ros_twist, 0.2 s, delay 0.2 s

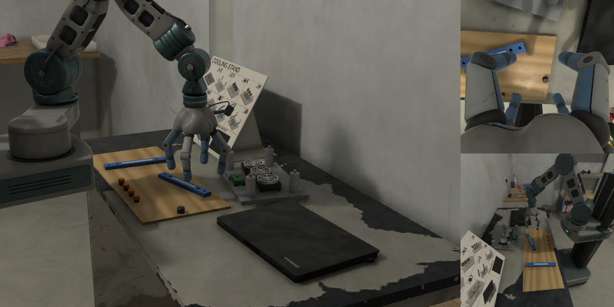R 417 -106 114, 1 0 -100, -75 -66 0, 110, tips 0 -63 158, 64 0 158, 0 65 158, -65 0 158. Base. Camera -310 -1392 641, 51 80 -32, 84 -54 1

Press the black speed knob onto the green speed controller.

twist: {linear: {x: -0.077, y: -0.028, z: 0.001}, angular: {x: -0.03, y: 0.01, z: -0.25}}
gripper: {position: 0.075}
thumb: {thumb_x: 0.000, thumb_y: 0.036, thumb_z: 0.000}
index: {index_x: -0.035, index_y: 0.000, index_z: 0.000}
middle: {middle_x: 0.000, middle_y: -0.033, middle_z: 0.000}
ring: {ring_x: 0.035, ring_y: 0.000, ring_z: 0.000}
cmd_vel: {linear: {x: 0.000, y: 0.000}, angular: {z: 0.00}}
